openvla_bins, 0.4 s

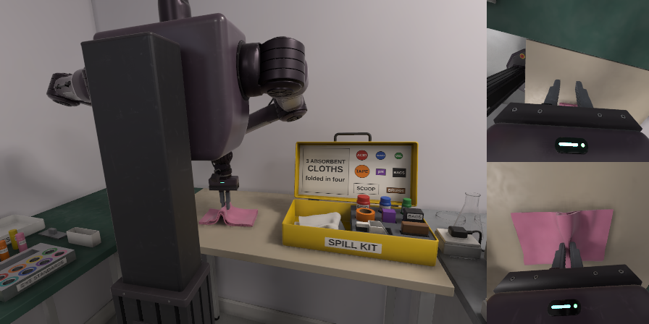R -70 176 1039, 6 97 22, -98 2 19, 9. L -320 110 1035, 5 97 22, 21 -22 95, 30. Base. Camera 450, -5 -97 -22

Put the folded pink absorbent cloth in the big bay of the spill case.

135 93 108 127 114 126 10 128 128 128 128 128 128 69 128 128 128
